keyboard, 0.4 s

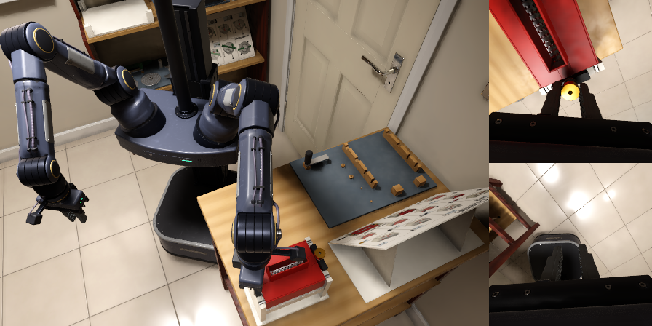R -504 858 485, 0 100 0, -99 0 16, 24. L 2 789 284, 0 100 0, -17 0 -99, 25. Base. Camera 969, -2 79 62, 100 3 0

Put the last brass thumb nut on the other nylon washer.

L> f8 x25
